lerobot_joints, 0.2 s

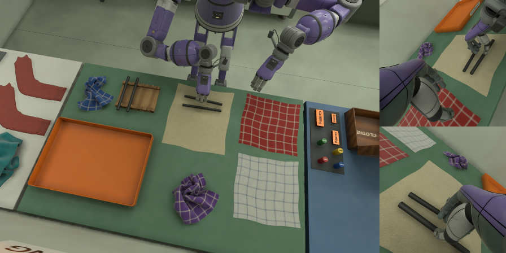R joints 74 22 -69 121 16 -102 73, 445 7 44, 0 0 -100, 100 1 0, 20, tips 15 29 124, 21 65 125, 4 65 126, -13 65 121. L joints 99 89 -71 140 74 -56 26, 392 234 163, 0 1 -100, -86 50 0, 45, tips 15 -17 124, 21 -77 126, 4 -77 125, -12 -78 122. Torso joints 399. Base. Camera 992 16 971, -37 -5 -93, -18 98 2
{"right_j1.pos": 73.6, "right_j2.pos": 21.7, "right_j3.pos": -68.9, "right_j4.pos": 120.9, "right_j5.pos": 15.5, "right_j6.pos": -102.3, "right_j7.pos": 72.7, "right_grip.pos": 21, "right_thumb_x.pos": 15.3, "right_thumb_y.pos": 29.3, "right_thumb_z.pos": 124.2, "right_index_x.pos": 21.4, "right_index_y.pos": 64.5, "right_index_z.pos": 125.4, "right_middle_x.pos": 4.4, "right_middle_y.pos": 64.6, "right_middle_z.pos": 125.6, "right_ring_x.pos": -12.8, "right_ring_y.pos": 65.1, "right_ring_z.pos": 121.4, "left_j1.pos": 99.2, "left_j2.pos": 89.1, "left_j3.pos": -70.8, "left_j4.pos": 140.3, "left_j5.pos": 74.1, "left_j6.pos": -56.0, "left_j7.pos": 25.7, "left_grip.pos": 47, "left_thumb_x.pos": 15.4, "left_thumb_y.pos": -16.9, "left_thumb_z.pos": 124.5, "left_index_x.pos": 20.9, "left_index_y.pos": -76.7, "left_index_z.pos": 125.6, "left_middle_x.pos": 4.1, "left_middle_y.pos": -76.9, "left_middle_z.pos": 125.3, "left_ring_x.pos": -12.4, "left_ring_y.pos": -77.7, "left_ring_z.pos": 121.7, "t1.pos": 398.6, "forward.pos": 0.0, "left.pos": 0.0, "turn_left.pos": 0.0}

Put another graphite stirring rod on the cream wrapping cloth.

{"right_j1.pos": 74.9, "right_j2.pos": 24.3, "right_j3.pos": -67.6, "right_j4.pos": 123.5, "right_j5.pos": 18.7, "right_j6.pos": -101.5, "right_j7.pos": 70.6, "right_grip.pos": 21, "right_thumb_x.pos": 15.2, "right_thumb_y.pos": 29.4, "right_thumb_z.pos": 124.2, "right_index_x.pos": 21.4, "right_index_y.pos": 65.2, "right_index_z.pos": 124.8, "right_middle_x.pos": 4.4, "right_middle_y.pos": 64.6, "right_middle_z.pos": 125.7, "right_ring_x.pos": -12.8, "right_ring_y.pos": 65.2, "right_ring_z.pos": 121.4, "left_j1.pos": 99.2, "left_j2.pos": 89.0, "left_j3.pos": -70.8, "left_j4.pos": 140.4, "left_j5.pos": 74.1, "left_j6.pos": -56.1, "left_j7.pos": 25.7, "left_grip.pos": 46, "left_thumb_x.pos": 15.3, "left_thumb_y.pos": -17.0, "left_thumb_z.pos": 124.5, "left_index_x.pos": 20.9, "left_index_y.pos": -76.0, "left_index_z.pos": 125.6, "left_middle_x.pos": 4.1, "left_middle_y.pos": -76.2, "left_middle_z.pos": 125.3, "left_ring_x.pos": -12.4, "left_ring_y.pos": -77.5, "left_ring_z.pos": 121.7, "t1.pos": 398.6, "forward.pos": 0.0, "left.pos": 0.1, "turn_left.pos": 0.0}
